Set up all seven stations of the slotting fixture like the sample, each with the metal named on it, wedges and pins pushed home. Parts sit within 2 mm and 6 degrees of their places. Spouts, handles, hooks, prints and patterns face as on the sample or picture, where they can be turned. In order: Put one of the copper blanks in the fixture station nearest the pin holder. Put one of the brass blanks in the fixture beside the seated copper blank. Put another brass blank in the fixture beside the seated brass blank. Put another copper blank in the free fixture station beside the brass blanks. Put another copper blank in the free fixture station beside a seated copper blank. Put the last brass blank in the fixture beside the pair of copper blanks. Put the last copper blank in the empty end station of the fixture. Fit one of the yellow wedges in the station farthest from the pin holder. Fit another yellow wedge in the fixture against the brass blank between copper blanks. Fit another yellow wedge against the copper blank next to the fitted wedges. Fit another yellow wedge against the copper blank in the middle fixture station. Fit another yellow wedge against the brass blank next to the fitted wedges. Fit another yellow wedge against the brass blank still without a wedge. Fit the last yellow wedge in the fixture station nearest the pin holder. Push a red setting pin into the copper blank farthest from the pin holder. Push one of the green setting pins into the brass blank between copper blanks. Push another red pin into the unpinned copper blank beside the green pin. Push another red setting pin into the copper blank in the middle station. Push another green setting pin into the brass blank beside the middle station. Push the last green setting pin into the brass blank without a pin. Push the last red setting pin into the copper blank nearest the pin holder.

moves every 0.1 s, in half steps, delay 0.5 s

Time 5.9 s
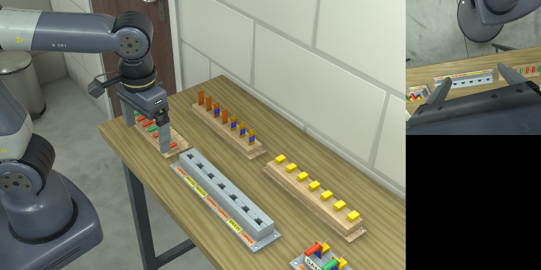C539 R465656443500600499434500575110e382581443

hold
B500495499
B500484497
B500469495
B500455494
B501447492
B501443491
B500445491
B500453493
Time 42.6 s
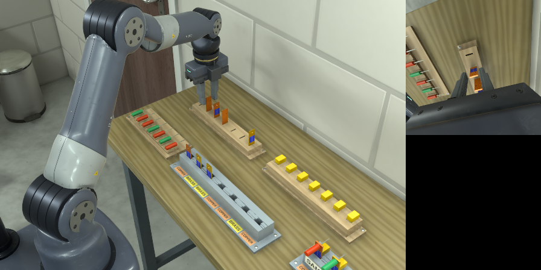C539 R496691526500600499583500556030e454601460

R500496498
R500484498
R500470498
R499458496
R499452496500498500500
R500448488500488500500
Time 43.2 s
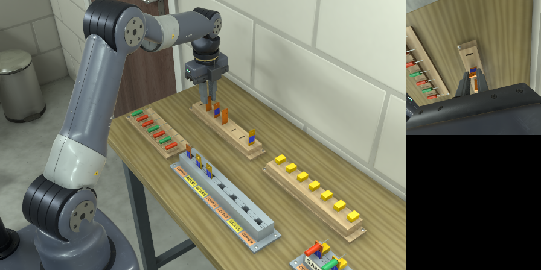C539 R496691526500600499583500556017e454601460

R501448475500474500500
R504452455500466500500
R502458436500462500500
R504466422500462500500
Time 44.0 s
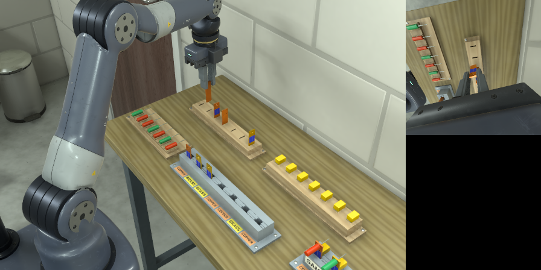C539 R496676521501600499572500569017e451596453

R504502416500460500500
R504506416498460500500
R505510418498462498500
R507512417498462498500
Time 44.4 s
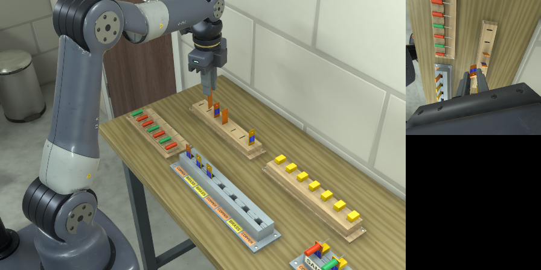C539 R497670504501600500549500587017e447589441

R506512415500460500500
R504514416500460500500
R505514418500462500500
R505516418498462500500
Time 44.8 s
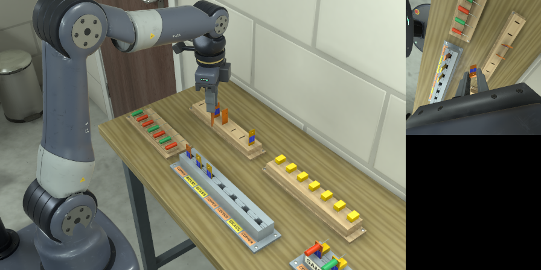C539 R499671486500600500521500598017e442584430

R505516420498460500500
R504514426500460500500
R505514440500462498500
R502516459498464498500
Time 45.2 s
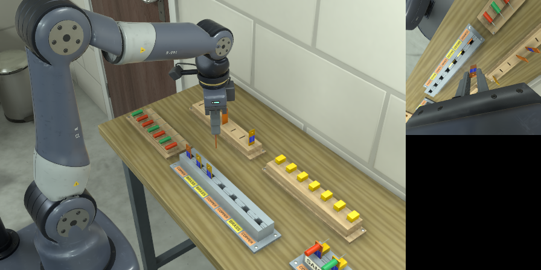C539 R500674468500600500492500600017e438582422

R501514475498468500500
R502512487500482500500
R499510496500494500500
R500506500
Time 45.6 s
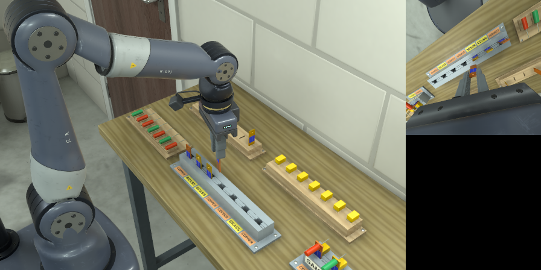C539 R501678451500600501463499593017e434581417

hold
hold
hold
hold
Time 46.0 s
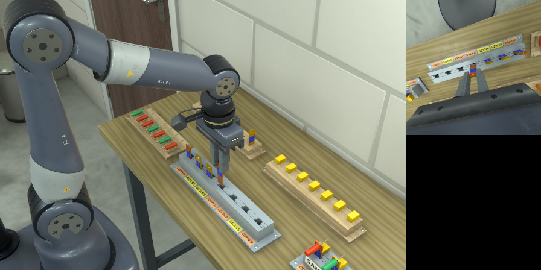C539 R502681445500600500444500583017e434581416

hold
R500500500
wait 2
R500502500
R500504500
R500508500
R500512500
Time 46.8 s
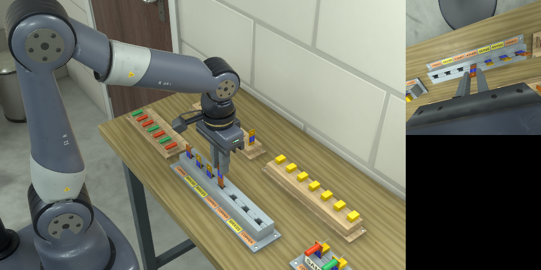C539 R502682445500600500444500583017e435581417

R500516500
R500522500
R500524500
R500522500
R500518500
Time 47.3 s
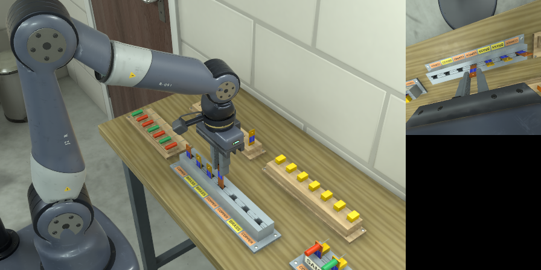C539 R502683445500600500444500583017e435581417

R502514500
hold
hold
R500502500502500500513
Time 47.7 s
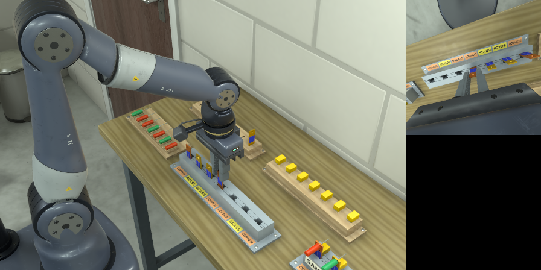C539 R502688445500600500444500583017e438582418

hold
hold
hold
R500496498
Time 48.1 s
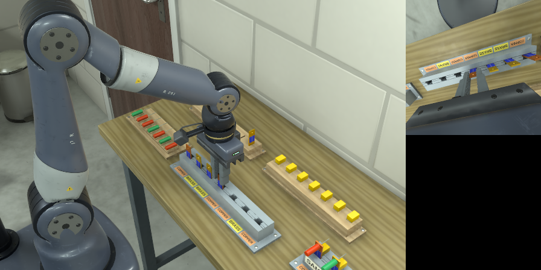C539 R502690445500600500444500583017e440582419

R500486498
R500474500500498500500
R500470508500486498500
R499472518500474500500
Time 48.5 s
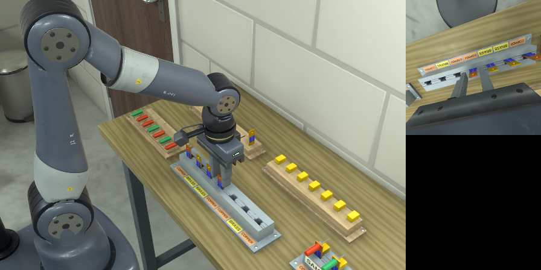C539 R502691445500600500444499583030e440582419

R499474537500466500500
R500480555500462500500
R501486567500462500500
R500490573500462500500
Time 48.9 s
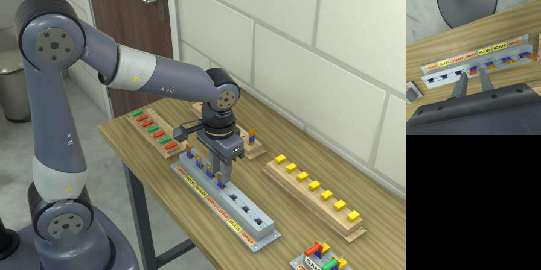C539 R502687446500600500442500582030e438582418

R500494575500460500500
R500496573500460500500
R500500573500462500500
R500500573502462500500
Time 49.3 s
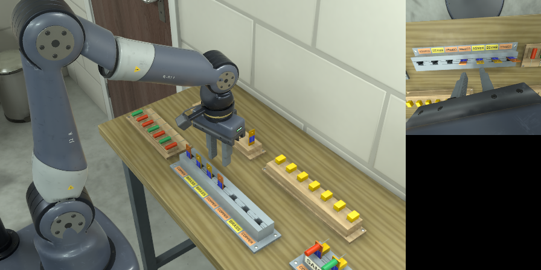C539 R502682453500600500426500567030e437582419

R499502571502462502500
R499502571500462502500
R500504573500462500500
R500504575502460500500
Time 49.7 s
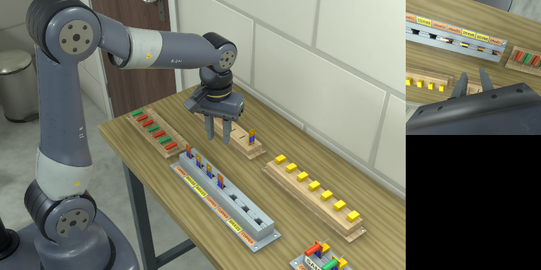C539 R502681469500600499409500542030e441583425

R500506573502462500500
R500508573502462500500
R499508571500460500500
R501508569500460500500
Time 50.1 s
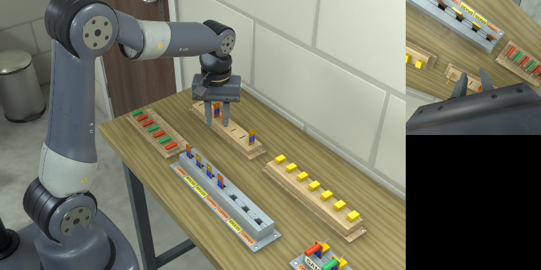C539 R501681487500600499401500510030e447586433

R500512563502462500500
R499514551502462500500
R500516535502464500500
R500516520500470500500
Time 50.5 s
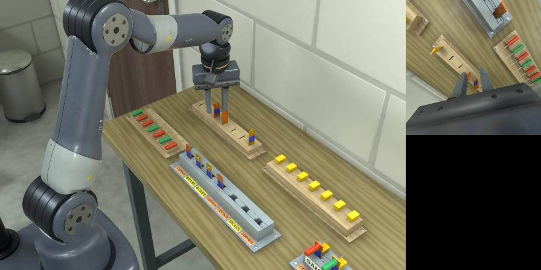C539 R501683504500600500402500481030e451591443

R500518508500482500500
R500520500
R500516498
R499512496
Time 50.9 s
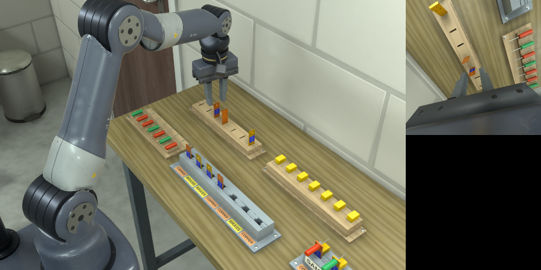C539 R501686517500600500412499453030e454596453

R500506498
R500502498
hold
hold
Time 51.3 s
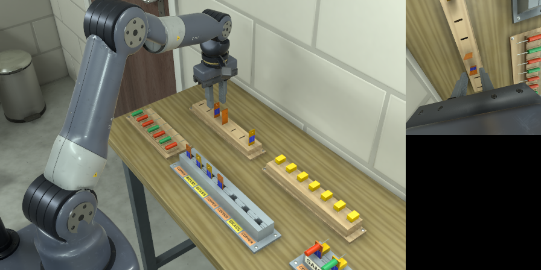C539 R501690519500600499417499444030e456599456

hold
hold
hold
R499498496
hold
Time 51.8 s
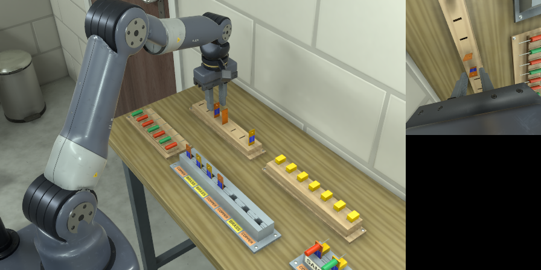C539 R501692519500600499417499444030e456599456

R499498496
hold
hold
R500498498502500500470
hold
R500498498500500500500
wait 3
R500490498
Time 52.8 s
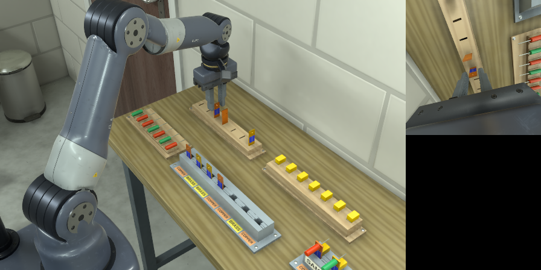C539 R501691519500600500417500444021e456599456

R499476496
R499462496
R500452498
R500448492500506500500
R501446484500520500500
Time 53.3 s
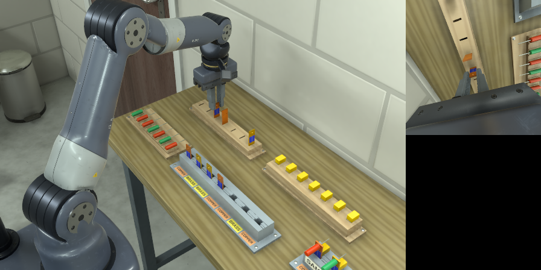C539 R501691519500600500417500444017e456599456

R502448465500530500500
R502454445500536500500
R505462428500538500500
R505472418500540500500
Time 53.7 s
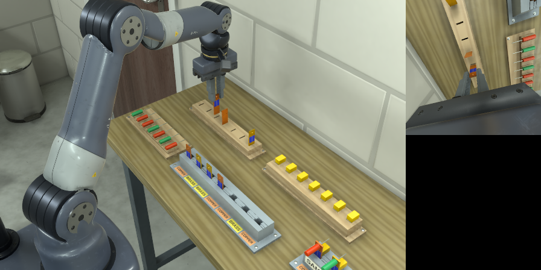C539 R501683518500600500417500444017e455597454

R506484413500540500500
R506492415498538500500
R506496415498538500500
R506500415500540500500
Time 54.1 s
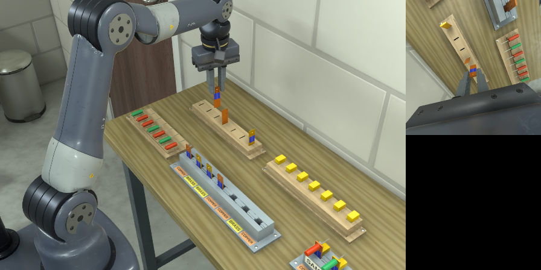C539 R502674512500600500408500462017e452593447

R504506416500538500500
R504510414498538500500
R506512413498540500500
R506512415500540500500
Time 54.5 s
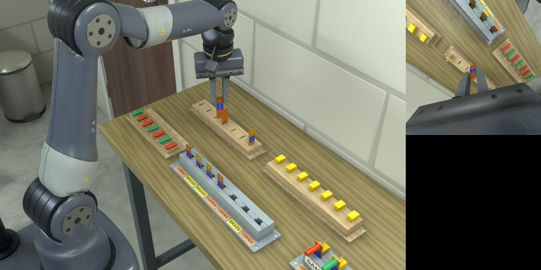C539 R503670492500600500400500494017e447587436

R506514415500538500500
R506516415500538500500
R506516415500538500500
R506516415498538500500
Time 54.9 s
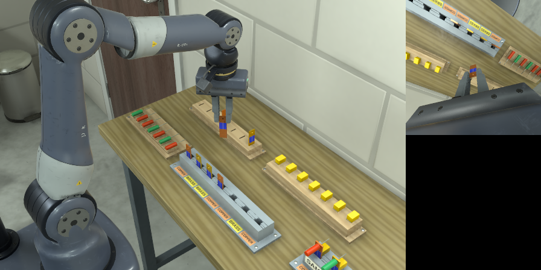C539 R505671473500600500403500523017e442584427

R505516422498538500500
R504516434498540500500
R504516448500538498500
R504514467500534498500
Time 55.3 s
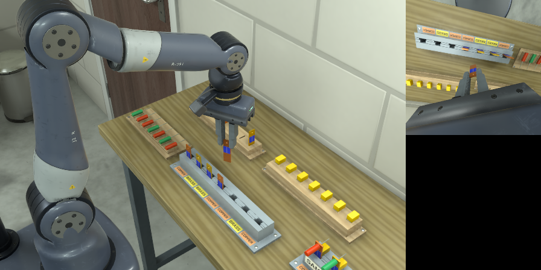C539 R506675455500600501414499551017e439582420

R501512482498524500500
R499512492
R500510498500502500500
hold
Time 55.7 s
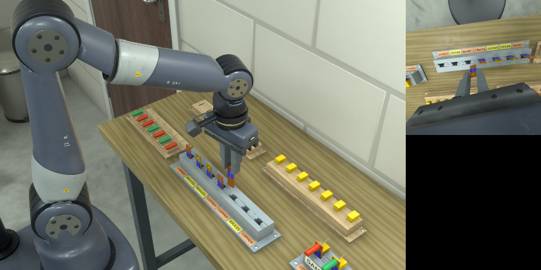C539 R508679439500600500433500574017e437582416

hold
hold
hold
hold
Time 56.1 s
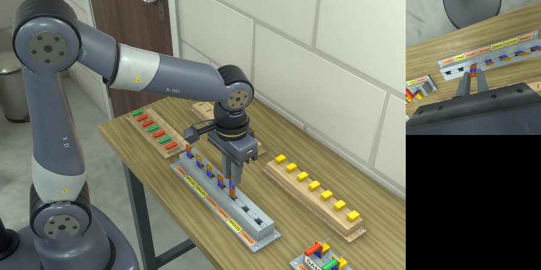C539 R508682436500600500444500583017e438582416

R500500502
hold
R500500502
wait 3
R500504500
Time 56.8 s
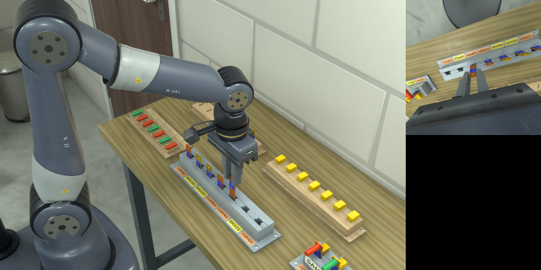C539 R508682436500600500444500583017e438582416

R500508500
R498512500
R498518498
R498526498
R498536500
R498546500
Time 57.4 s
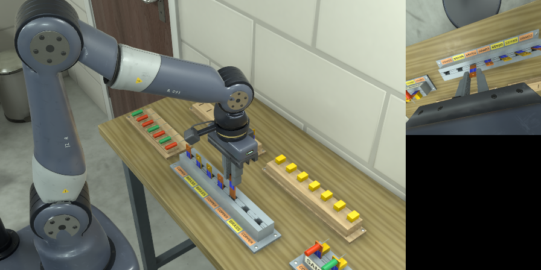C539 R508682436500600500444500583017e438582416

R498552500
R498554498
hold
hold
